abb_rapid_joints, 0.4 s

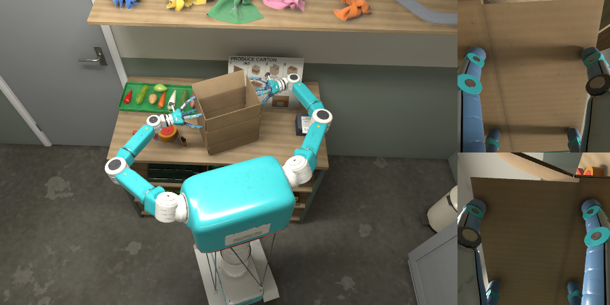R joints 64 61 -60 58 -4 83 -54, 550 -270 294, -3 100 0, -64 -2 -76, 126, tips 0 -73 123, 73 0 123, 0 74 123, -72 0 123. L joints 66 50 -62 87 -9 39 -51, 521 35 284, 4 -100 0, 64 2 77, 126, tips 0 73 123, 73 0 123, 0 -74 123, -73 0 123. Torso joints 471. Base. Camera -575 225 1642, 51 -16 -84, -30 -95 0
T_ROB_R: MoveAbsJ [64.3,61.2,-59.9,57.5,-4.2,83.3,-53.8], vmax, fine, tool0;
T_ROB_R: g_MoveTo 126.1;
T_ROB_R: Set_thumb [0.0,-73.3,122.9];
T_ROB_R: Set_index [73.4,0.0,123.3];
T_ROB_R: Set_middle [0.0,73.8,123.0];
T_ROB_R: Set_ring [-72.5,0.0,123.1];
T_ROB_L: MoveAbsJ [66.4,49.6,-62.4,87.4,-9.2,38.6,-51.4], vmax, fine, tool0;
T_ROB_L: g_MoveTo 126.1;
T_ROB_L: Set_thumb [0.0,72.8,123.1];
T_ROB_L: Set_index [73.4,0.0,123.1];
T_ROB_L: Set_middle [0.0,-73.6,122.8];
T_ROB_L: Set_ring [-72.7,0.0,123.1];
Set_torso [471.0];
Set_base [0.0,0.0,0.0];

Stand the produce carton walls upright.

T_ROB_R: MoveAbsJ [65.3,55.7,-61.4,47.7,-4.6,88.9,-51.5], vmax, fine, tool0;
T_ROB_R: g_MoveTo 118.4;
T_ROB_R: Set_thumb [0.0,-72.6,123.0];
T_ROB_R: Set_index [70.4,0.0,124.7];
T_ROB_R: Set_middle [0.0,66.9,124.9];
T_ROB_R: Set_ring [-72.6,0.0,124.0];
T_ROB_L: MoveAbsJ [65.1,47.6,-63.3,86.2,-8.3,36.9,-49.8], vmax, fine, tool0;
T_ROB_L: g_MoveTo 117.8;
T_ROB_L: Set_thumb [0.0,72.4,122.8];
T_ROB_L: Set_index [72.1,0.0,123.7];
T_ROB_L: Set_middle [0.0,-67.6,124.8];
T_ROB_L: Set_ring [-71.1,0.0,123.0];
Set_base [0.3,0.0,0.0];
